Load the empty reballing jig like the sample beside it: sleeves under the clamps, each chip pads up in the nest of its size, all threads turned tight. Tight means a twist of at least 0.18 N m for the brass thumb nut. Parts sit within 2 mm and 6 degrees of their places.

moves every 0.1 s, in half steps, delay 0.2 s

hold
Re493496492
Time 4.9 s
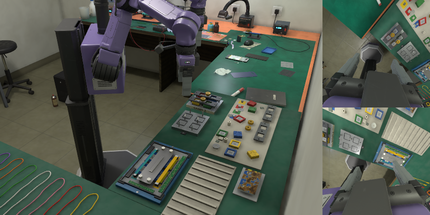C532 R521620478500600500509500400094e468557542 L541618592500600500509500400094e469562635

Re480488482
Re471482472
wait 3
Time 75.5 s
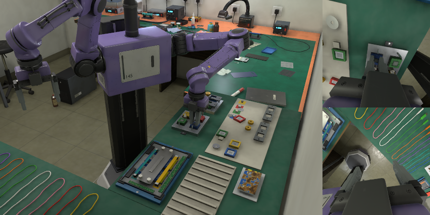C532 R404621450500600500413500451094e436555526 L536680509500600500411500546022e588608574

L608488597e529532649
L611502600
L612508602502498499500
L612510602
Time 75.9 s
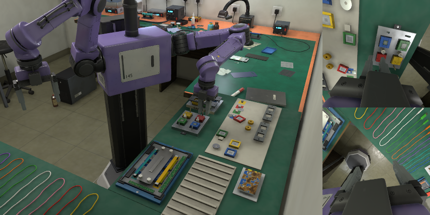C532 R404621450500600500413500451094e436555526 L549673520500600499411500546022e593609591

L612510602
L613510603
L613510603
L613512603
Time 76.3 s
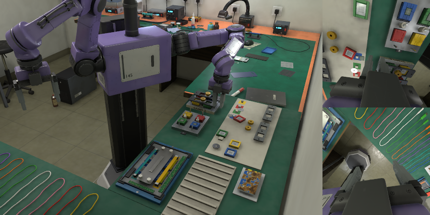C532 R404621450500600500413500451094e436555526 L567674536500600499411500545022e593617616

L613512603
L611514600
L606516595
L589522580
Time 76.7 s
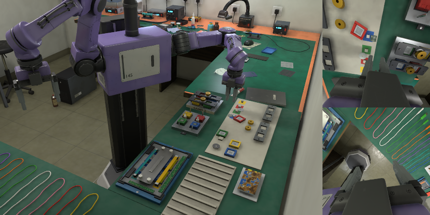C532 R404620450500600500413500451094e436555526 L584676552499600499411500545022e585626636

L567526561
L542522538
hold
hold
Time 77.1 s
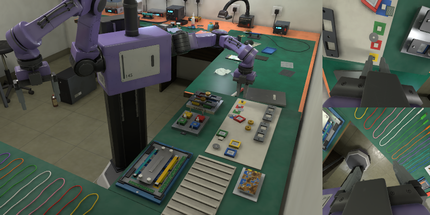C532 R404620450500600500413500451094e436555526 L599679565499600500411500545022e578632646

hold
hold
L500516500500502500500
L499532498500504500500
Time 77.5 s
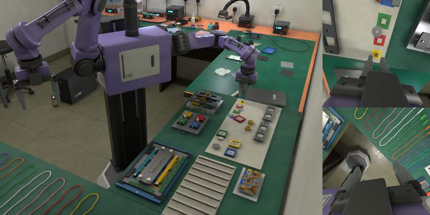C532 R404621450500600500413500451094e436555526 L602680567500600500411500545022e577633647

L499540498
L499536498500504500500
L500526500
hold
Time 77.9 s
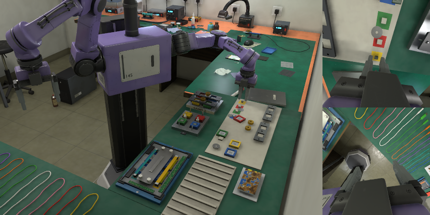C532 R404620450500600500413500451094e436555526 L602685567500600500412500547022e577633647

L498508501
hold
hold
L500500500
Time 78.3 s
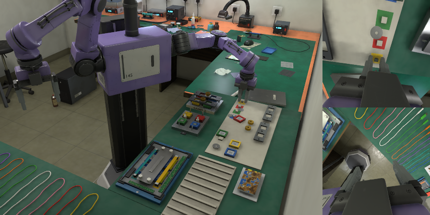C532 R404620450500600500413500451094e436555526 L602687567500600500412500548022e576633647

L500498500500500500486
hold
hold
L500500500
L500500500500500500497
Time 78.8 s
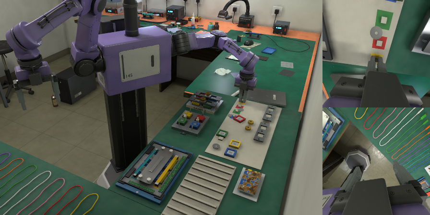C532 R404621450500600500413500451094e436555526 L602687567500600500412500548010e576633647

L500500500500500500505
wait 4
L494476496
L484452491
L456434478
L427432463500498500500
L401448451
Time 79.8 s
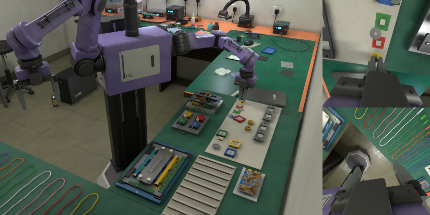C532 R404620450500600500413500451094e436555526 L600683566500600500412500547010e577633647

L387466443
L377482439
L377490437
L379492432
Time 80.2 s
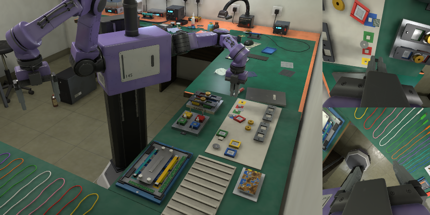C532 R404621450500600500413500451094e437555526 L585675559501600500412500547010e580629643

L383494426
L382494422
L379494421
L373494427e531446359
